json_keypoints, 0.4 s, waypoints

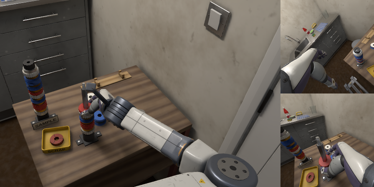R 551 -324 176, 33 61 -72, 88 -48 0, 30, tips 16 15 124, 15 75 125, 6 45 63, -10 43 56, -22 42 50. L 625 -8 417, 0 0 -100, -100 0 0, 96, tips 15 12 123, 21 -106 124, 4 -106 125, -13 -107 122, -28 -104 102. Base. Camera -76 -297 828, 69 -23 -68, -25 -97 7
{"right": {"points": [510.6, -397.7, 261.7, 528.9, -312.5, 175.6, 572.6, -336.4, 175.6], "thumb": [16.2, 15.2, 124.5], "index": [15.5, 75.5, 125.4], "middle": [6.4, 44.7, 62.8], "ring": [-9.7, 43.1, 55.9], "little": [-21.7, 41.7, 50.5]}, "left": {"points": [624.9, -7.7, 537.4, 566.9, -7.8, 417.5, 682.9, -7.7, 417.4], "thumb": [15.1, 12.0, 123.1], "index": [21.1, -105.7, 124.2], "middle": [4.0, -106.2, 125.3], "ring": [-12.5, -106.9, 121.5], "little": [-28.1, -104.4, 102.2]}, "base": [0.0, 0.0, 0.000]}

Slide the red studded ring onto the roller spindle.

{"right": {"points": [510.6, -397.7, 262.0, 528.2, -312.0, 175.8, 573.3, -336.8, 175.7], "thumb": [16.2, 13.1, 124.5], "index": [15.3, 77.6, 125.4], "middle": [6.3, 44.7, 62.7], "ring": [-10.0, 42.5, 55.7], "little": [-21.0, 40.7, 51.2]}, "base": [-0.6, -0.2, 0.000]}
